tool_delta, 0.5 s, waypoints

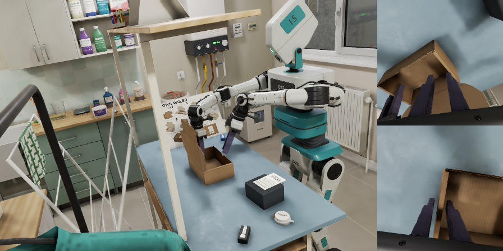R -36 729 1433, 0 100 0, 34 0 -94, 26. L 85 616 1235, -42 91 5, -11 0 -99, 26. Base. Camera 773, -5 36 93, 99 15 0

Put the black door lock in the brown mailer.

R508475413500500499500 L537625503478500453542 B500500500
